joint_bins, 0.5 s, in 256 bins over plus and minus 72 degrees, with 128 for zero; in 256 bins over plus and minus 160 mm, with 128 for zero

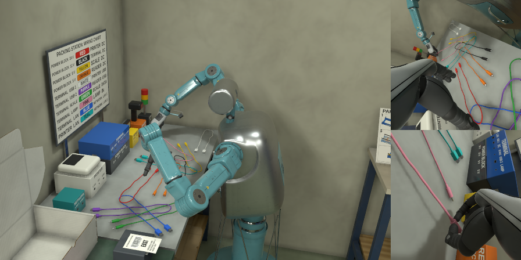R joints -19 142 9 103 -17 17 100, 599 -317 41, 29 -25 -92, 44 89 -10, 1, tips 18 34 106, 19 57 108, 6 44 66. L joints 74 75 -14 112 122 -99 -49, 424 332 200, 26 0 -97, -1 100 0, 96, tips 15 12 123, 21 -106 124, 4 -106 125. Torso joints 144. Base. Camera 3 1690 974, 16 -90 -40, -98 -19 4

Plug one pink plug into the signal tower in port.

113 116 140 84 110 178 93 0 128 131 127 128 125 126 128 129 126 128 128 128 128 128 128 128 255 128 128 128 128 128 128 128 128 128 127 128 128 128
